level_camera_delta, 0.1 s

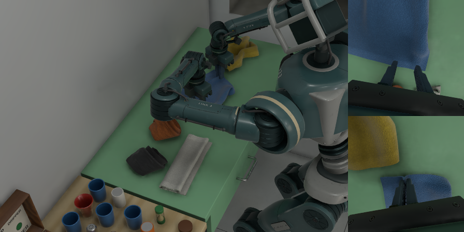R 70 1370 1676, 0 100 1, 67 0 -74, 4. L -24 1342 1470, 0 100 -1, 68 -1 -74, 40. Base. Camera 2174, -6 68 73, 100 8 0

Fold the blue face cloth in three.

R500500500500500500496 L484497519500500500500 B500500500
